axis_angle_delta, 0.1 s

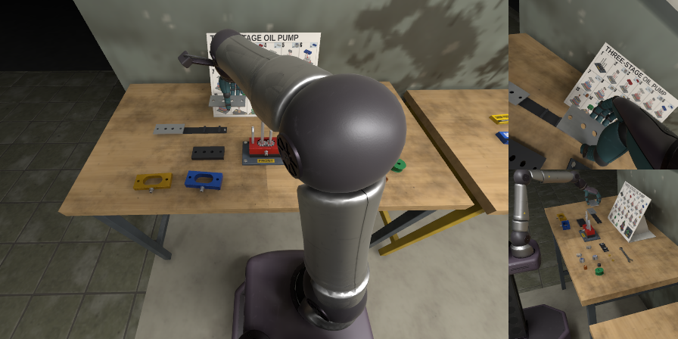R 575 248 183, 2 6 -100, 100 4 2, 48, tips 15 16 124, 22 79 125, 4 79 125, -13 79 121, -27 75 109. Camera 14 156 594, 57 1 -82, 2 -100 0

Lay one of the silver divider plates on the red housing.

position: -2.9 -5.3 0.7; rotation: -0.08 0.99 0.11 0.3; gripper: 3.3; thumb: 0.0 2.8 -0.7; index: -0.1 -1.5 -0.2; middle: 0.0 -1.0 -0.2; ring: 0.0 -0.5 -0.1; little: 0.0 0.0 0.0
